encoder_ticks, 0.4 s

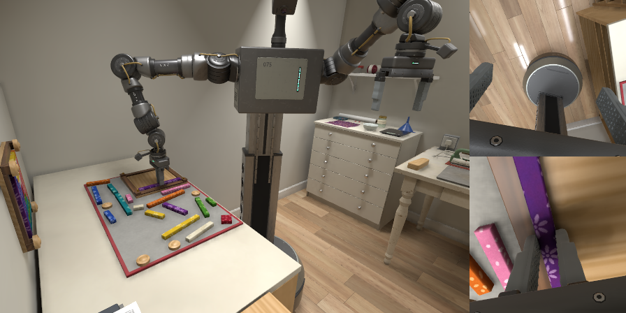R joints 53 94 -124 120 -21 -26 -25, 125 -531 44, 0 0 -100, -85 -52 0, 19. L joints 129 12 -127 79 -71 43 151, 588 183 469, 0 0 -100, 0 -100 0, 110. Torso joints 859. Base. Camera 1198 -325 562, -93 12 -35, 12 99 3
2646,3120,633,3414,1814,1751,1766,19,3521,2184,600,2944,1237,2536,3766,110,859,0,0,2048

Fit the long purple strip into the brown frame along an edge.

2647,3123,635,3416,1811,1752,1766,30,3521,2185,600,2946,1237,2535,3767,110,859,0,0,2048
